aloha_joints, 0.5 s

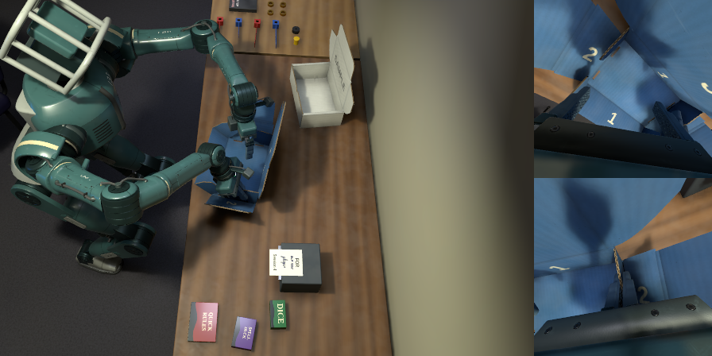R joints 116 26 -121 99 -96 59 -106, 552 -107 44, 45 0 -89, 1 -100 0, 3. L joints 98 16 -85 75 -84 98 -92, 517 49 101, 0 -2 -100, 48 -88 2, 110. Torso joints 189. Base. Camera 679 -853 1374, -4 52 -85, 98 18 6
[1.712, 0.287, -1.482, 1.309, -1.466, 1.713, -1.602, 1.00, 2.022, 0.453, -2.116, 1.721, -1.672, 1.025, -1.855, 0.02, 0.189, 0.000, 0.000, 0.000]

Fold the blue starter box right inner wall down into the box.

[1.745, 0.424, -1.471, 1.456, -1.425, 1.725, -0.914, 1.00, 2.000, 0.445, -2.120, 1.701, -1.659, 1.017, -1.878, 0.03, 0.188, 0.000, 0.000, 0.000]
